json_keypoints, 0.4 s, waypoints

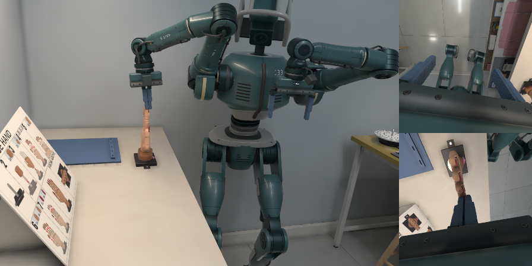R 178 -416 235, 10 12 -99, -22 97 10, 1. L 350 45 280, 0 0 -100, 0 -100 0, 110. Base. Camera 1390 -327 586, -94 8 -34, 6 100 7
{"right": {"points": [165.9, -431.1, 353.1, 180.0, -426.4, 233.6, 175.4, -406.0, 235.7]}, "left": {"points": [349.7, 45.0, 400.1, 349.7, -20.1, 280.2, 349.6, 109.9, 280.1]}, "base": [0.0, 0.0, 0.000]}

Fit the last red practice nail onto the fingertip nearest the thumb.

{"right": {"points": [165.9, -430.1, 353.2, 181.3, -431.9, 233.2, 174.3, -400.8, 236.1]}, "left": {"points": [349.3, 44.4, 400.7, 349.3, -20.7, 280.8, 349.2, 109.3, 280.7]}, "base": [-0.1, -0.1, 0.000]}
